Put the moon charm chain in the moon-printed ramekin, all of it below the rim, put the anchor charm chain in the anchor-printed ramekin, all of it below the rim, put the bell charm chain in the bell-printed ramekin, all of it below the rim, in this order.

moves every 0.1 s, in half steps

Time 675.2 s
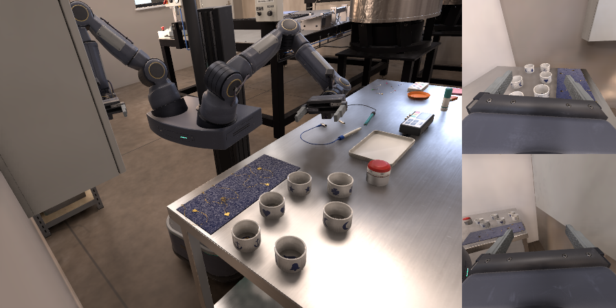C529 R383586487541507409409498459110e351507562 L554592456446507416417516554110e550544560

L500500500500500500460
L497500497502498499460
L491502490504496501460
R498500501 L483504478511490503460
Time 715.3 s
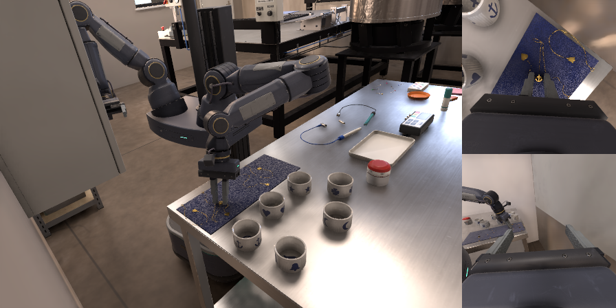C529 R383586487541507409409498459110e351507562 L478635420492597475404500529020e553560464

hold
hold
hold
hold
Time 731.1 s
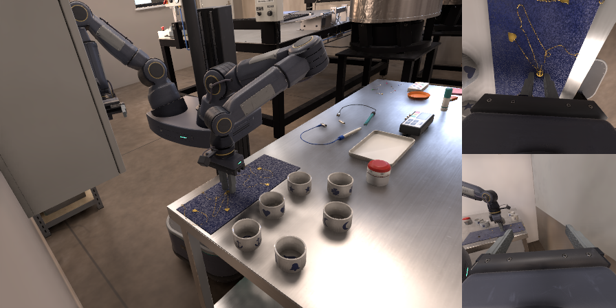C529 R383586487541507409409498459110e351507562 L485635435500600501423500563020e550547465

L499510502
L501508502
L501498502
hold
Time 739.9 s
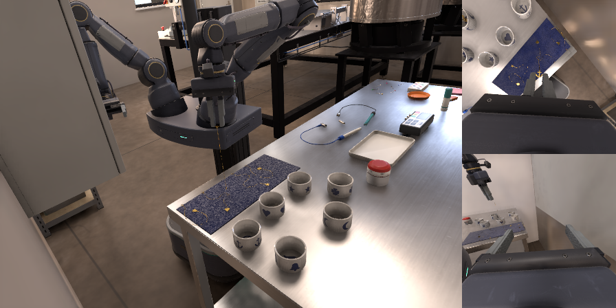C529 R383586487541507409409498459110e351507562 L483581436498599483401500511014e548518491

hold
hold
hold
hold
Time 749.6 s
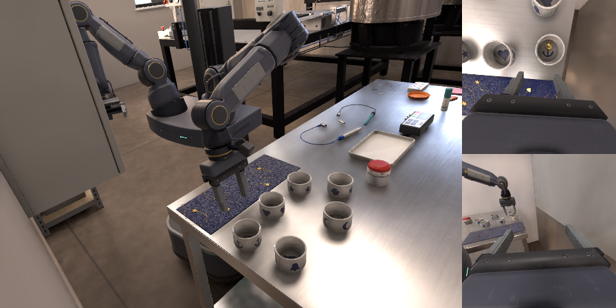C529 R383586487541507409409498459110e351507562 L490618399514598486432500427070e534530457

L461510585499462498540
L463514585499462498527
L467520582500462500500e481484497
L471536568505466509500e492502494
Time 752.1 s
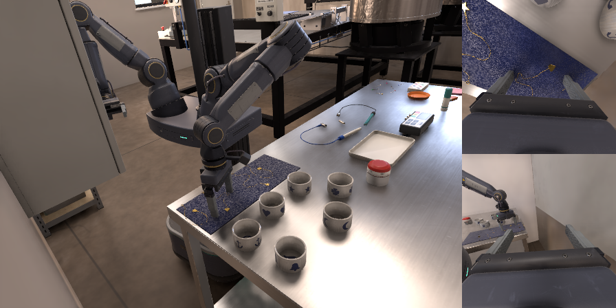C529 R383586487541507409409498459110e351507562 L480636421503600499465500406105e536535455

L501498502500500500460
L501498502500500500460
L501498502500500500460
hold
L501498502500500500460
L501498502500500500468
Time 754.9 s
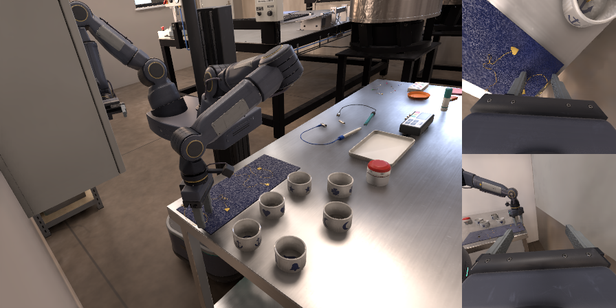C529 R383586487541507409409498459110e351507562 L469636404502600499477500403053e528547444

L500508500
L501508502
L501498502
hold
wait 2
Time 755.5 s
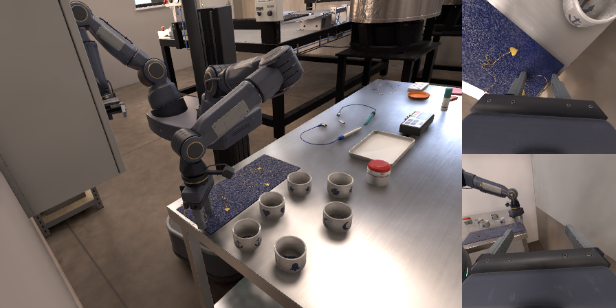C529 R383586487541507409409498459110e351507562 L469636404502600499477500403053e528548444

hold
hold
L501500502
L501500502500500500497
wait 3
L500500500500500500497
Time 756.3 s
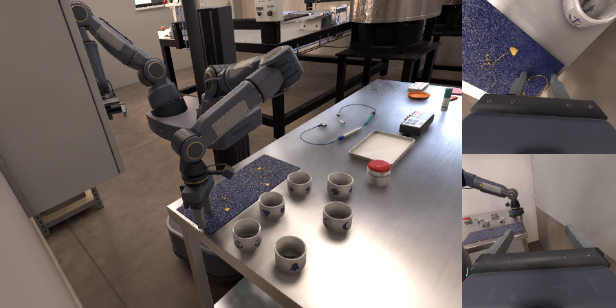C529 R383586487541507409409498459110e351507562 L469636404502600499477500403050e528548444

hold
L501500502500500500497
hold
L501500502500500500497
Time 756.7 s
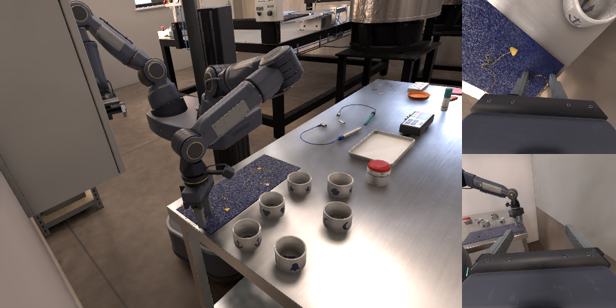C529 R383586487541507409409498459110e351507562 L469636404502600499477500403041e528548444

hold
L501500502500500500497
hold
L501500502500500500497
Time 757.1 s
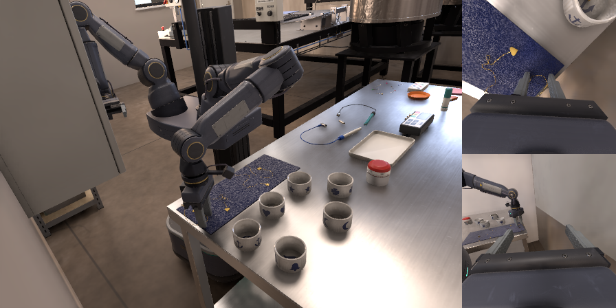C529 R383586487541507409409498459110e351507562 L469636404502600500477500403035e528548444

hold
L501500502500500500497
hold
L501500502500500500497
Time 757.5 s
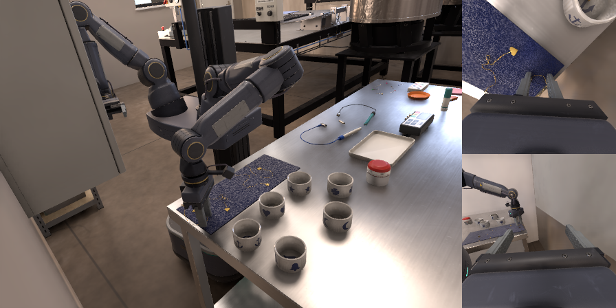C529 R383586487541507409409498459110e351507562 L469636404502600500477500403032e528548444

hold
L501500502500500500497
hold
L501500502500500500497
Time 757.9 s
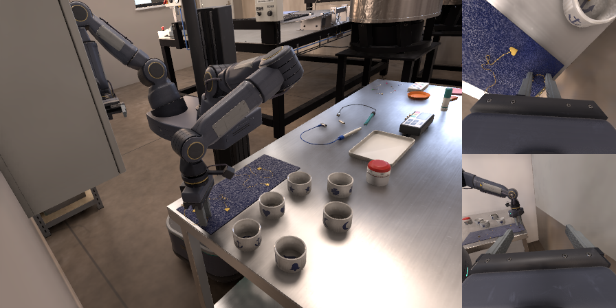C529 R383586487541507409409498459110e351507562 L469636404502600500477500403026e528548444

hold
L501500502500500500497
hold
L501500502500500500497
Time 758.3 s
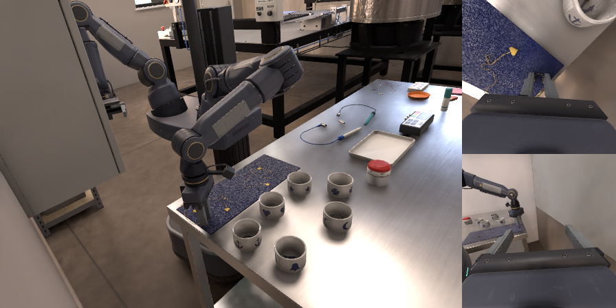C529 R383586487541507409409498459110e351507562 L469636404502600500477500403021e529548444

hold
L501500502500500500497
hold
L501500502499500498497
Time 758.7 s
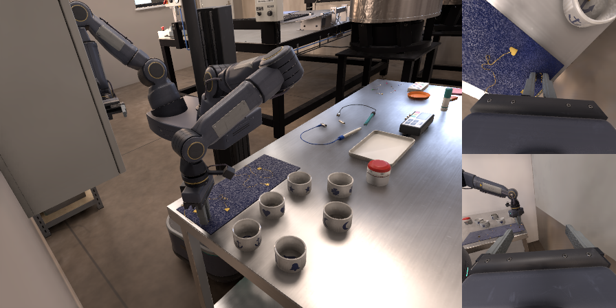C529 R383586487541507409409498459110e351507562 L469636404502600500477500403012e529548444

hold
L501500502500500500497
hold
L501500502500500500497
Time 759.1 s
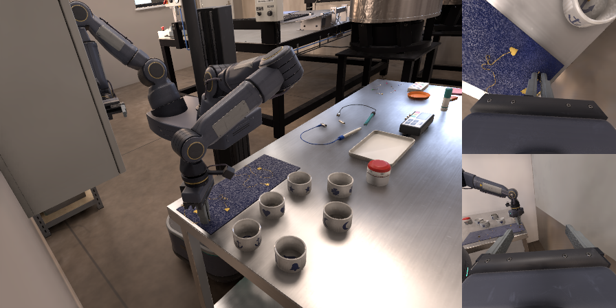C529 R383586487541507409409498459110e351507562 L469636404502600500477500403003e528548444

hold
hold
hold
L501490502499500498500
L501476502496504495500
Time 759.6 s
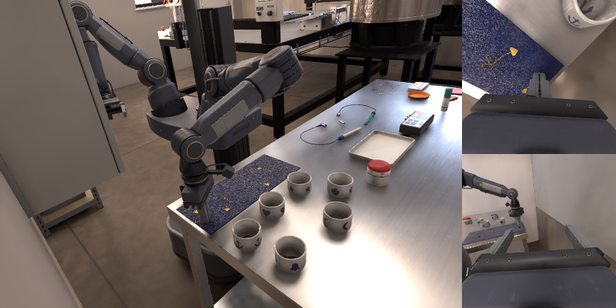C529 R383586487541507409409498459110e351507562 L469635404503600499477500403002e528548444

L499450502495508491500
L499428502494512487500
L499408502493514483500
L499394502492516479500
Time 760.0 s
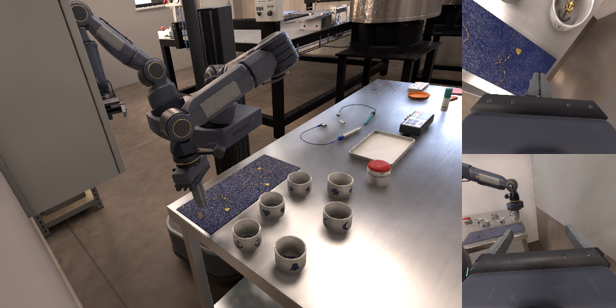C529 R383586487541507409409498459110e351507562 L469620404513599494469498405002e526539446

L499388502492516479500
L500390500494516479500
L503394497494518479500e480464512
L509400493493520481500
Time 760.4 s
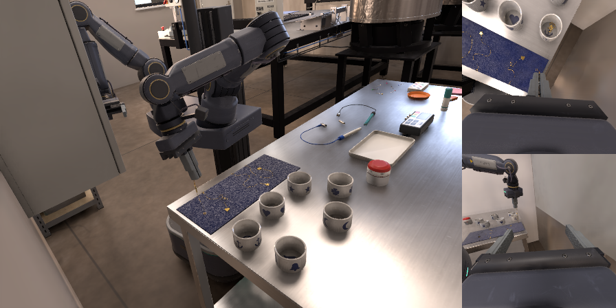C529 R383586487541507409409498459110e351507562 L469601404524596488459499409002e521528449

L524424483494522485500
L540450472495524491500
L556474462498524494500
L564486455497522497500
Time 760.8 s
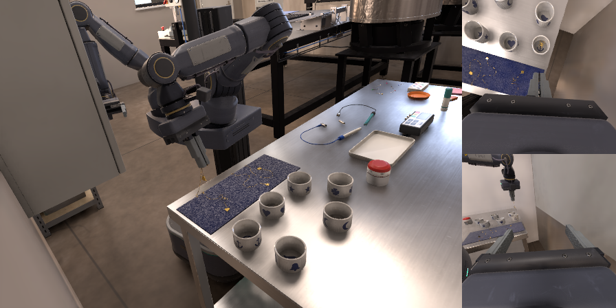C529 R383586487541507409409498459110e351507562 L476589398529594480444500417002e523524454

L576492446498522499500
L585494441498524499500
L591498438499524498500
L592500435498522499500
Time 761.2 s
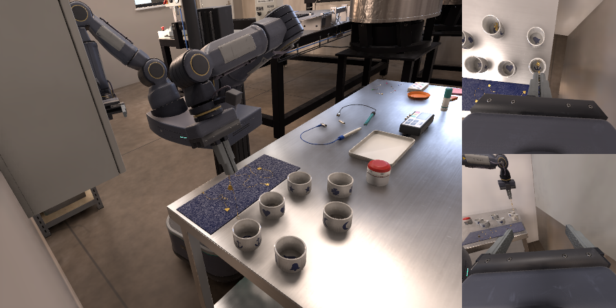C529 R383586487541507409409498459110e351507562 L492588386526593475431500427002e531526457

L590502436498522499500e527520507
L585502441498520499500e522520504
L575502448498516499500e516520500
L564502455498512499500
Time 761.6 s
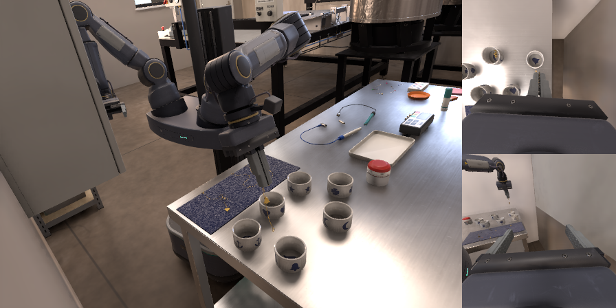C529 R383586487541507409409498459110e351507562 L511589373523593471421500438002e536530458

L554500464498508499500
L542498472
L530496481500502500500
L519496486
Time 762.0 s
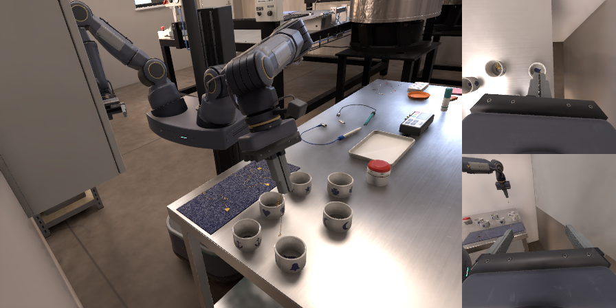C529 R383586487541507409409498459110e351507562 L520589367522593470420500441002e537534457

L511498493
L505498496498500499500
hold
hold
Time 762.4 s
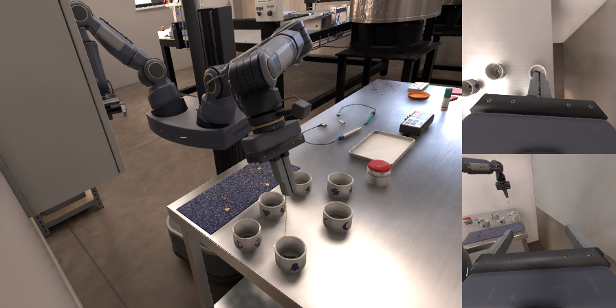C529 R383586487541507409409498459110e351507562 L521589366522593469419500441002e537535456

L501498504
hold
hold
L499496502
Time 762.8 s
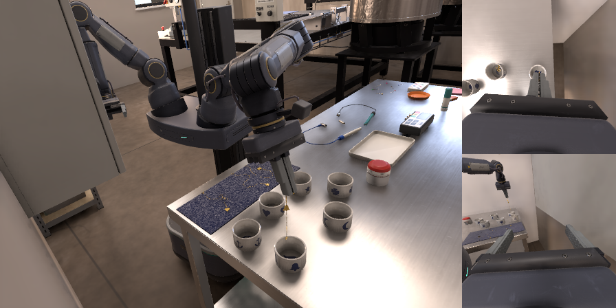C529 R383586487541507409409498459110e351507562 L521589366522593469419500441002e537535456

hold
hold
hold
hold
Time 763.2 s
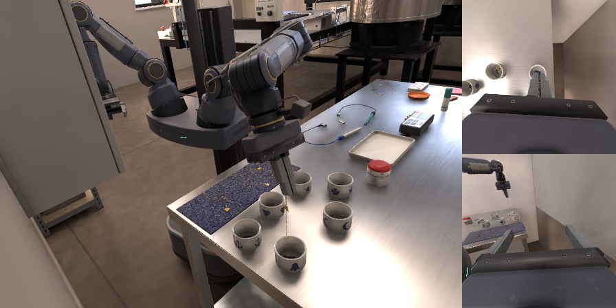C529 R383586487541507409409498459110e351507562 L521589366522593469419500441002e537535456

hold
hold
hold
hold
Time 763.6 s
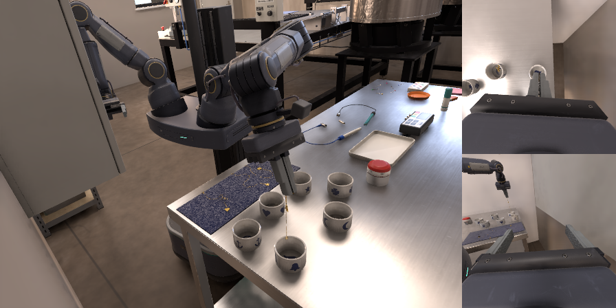C529 R383586487541507409409498459110e351507562 L521589366522593469419500441002e537535456

hold
hold
hold
hold
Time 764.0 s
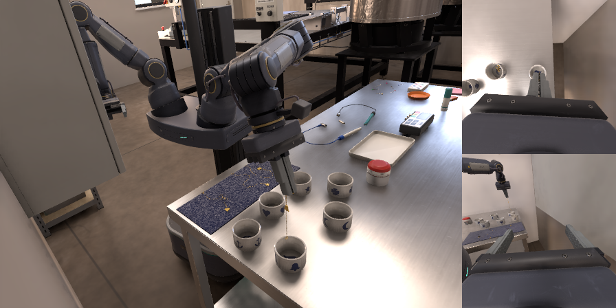C529 R383586487541507409409498459110e351507562 L521589366522593469419500441002e537535456

hold
hold
hold
hold
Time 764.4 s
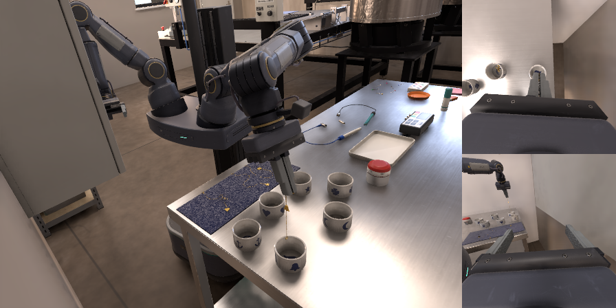C529 R383586487541507409409498459110e351507562 L521589366522593469419500441002e537535456

hold
hold
hold
hold
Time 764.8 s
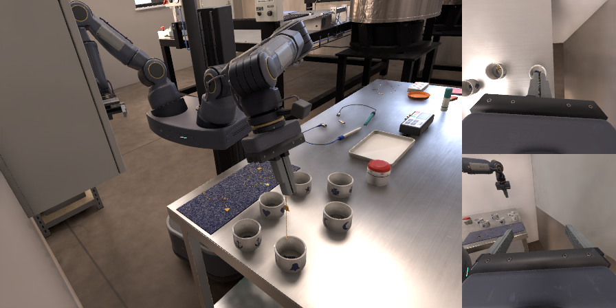C529 R383586487541507409409498459110e351507562 L521589366522593469419500441002e537535456

hold
hold
hold
hold
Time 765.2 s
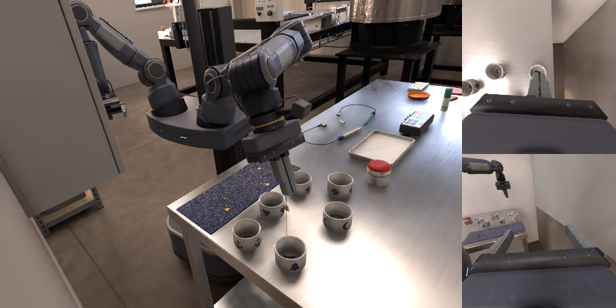C529 R383586487541507409409498459110e351507562 L521589366522593469419500441002e537535456

hold
hold
hold
hold
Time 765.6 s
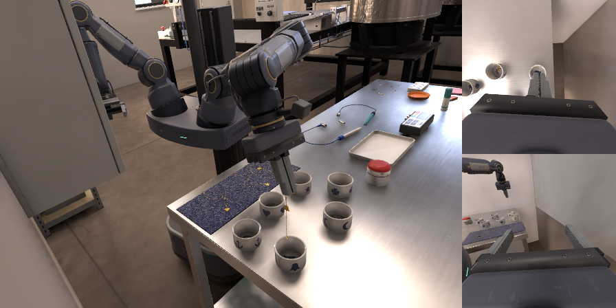C529 R383586487541507409409498459110e351507562 L521589366522593469419500441002e537535456

hold
hold
hold
L501506502
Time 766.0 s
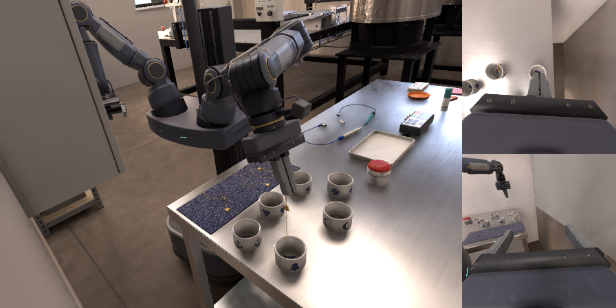C529 R383586487541507409409498459110e351507562 L521589366522593469419500441002e537535456

L501516502
L500534500
L500550500
L500562500
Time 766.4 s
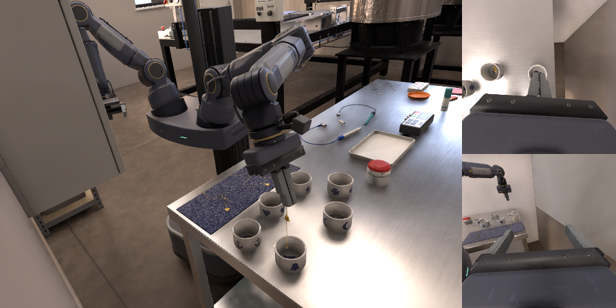C529 R383586487541507409409498459110e351507562 L521598365522593470420500441002e538538455

L501568502
L500568500e506530490
L500570500e503530489
L500568500e503532489
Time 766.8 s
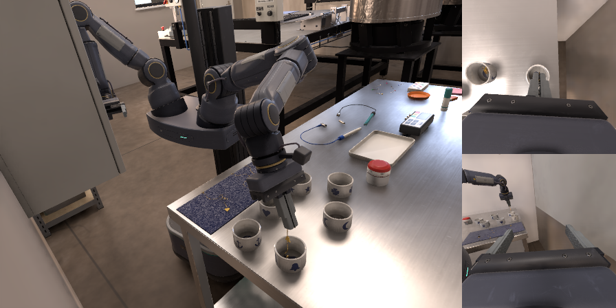C529 R383586487541507409409498459110e351507562 L521610365522593469420500441002e539544454

L501568502e503534489
L501566502
L500562500
L500552500
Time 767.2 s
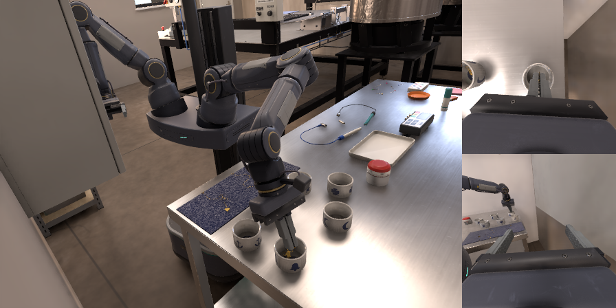C529 R383586487541507409409498459110e351507562 L521626365522593470420500441002e540552452

L500542500
L501530502
L501520502500500500512
L501506502
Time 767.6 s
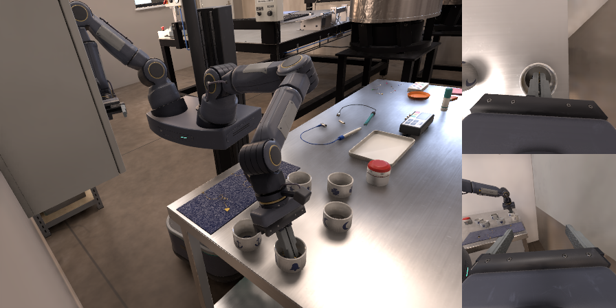C529 R383586487541507409409498459110e351507562 L521632364522593470420500441002e540556451

hold
hold
hold
hold
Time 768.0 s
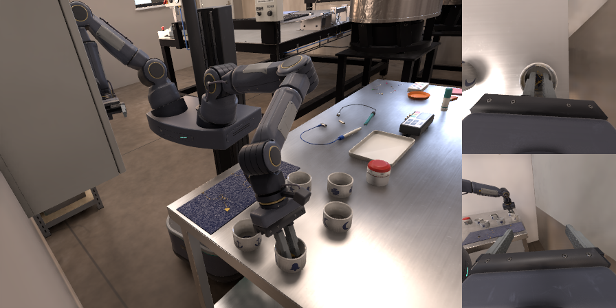C529 R383586487541507409409498459110e351507562 L521632364522593470420500441014e540556450

hold
L499486504
L498470507
L493444512
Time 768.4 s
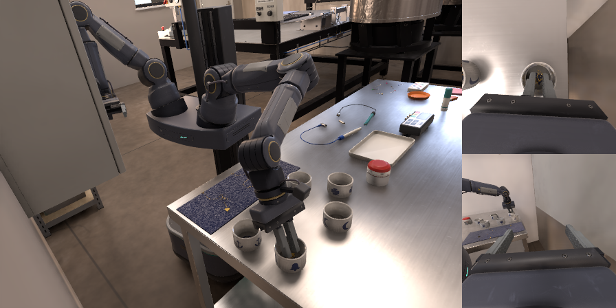C529 R383586487541507409409498459110e351507562 L521629365522593470420500441014e540555451

L491424519500500500540e500448516
L486410533500500500540
L486410545500500500540
L487424551500500500540
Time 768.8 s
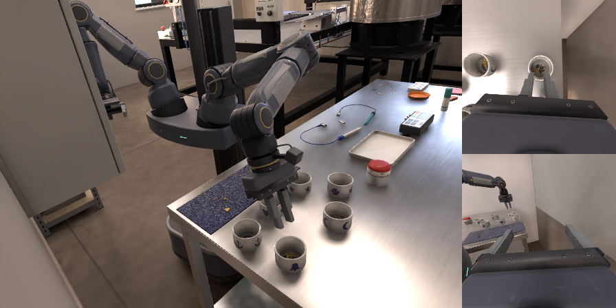C529 R383586487541507409409498459110e351507562 L519614371522593469420500441021e542543456

L490444546500500500539
L493464533
L496478522
L497490511
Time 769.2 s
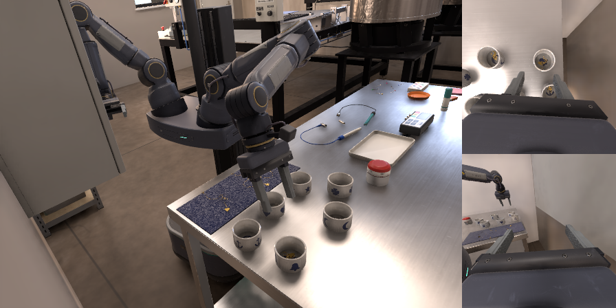C529 R383586487541507409409498459110e351507562 L517605378522592469420500441060e543536462

hold
L499498502
hold
hold
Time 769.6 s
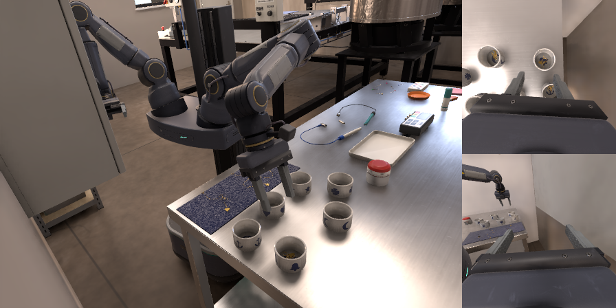C529 R383586487541507409409498459110e351507562 L517605378522593469420500441060e543536462

hold
hold
hold
hold
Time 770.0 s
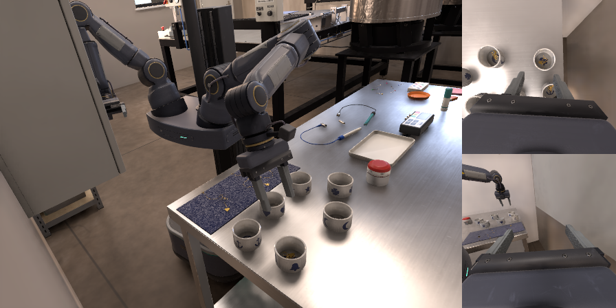C529 R383586487541507409409498459110e351507562 L517605378522593469420500441060e543536462

done
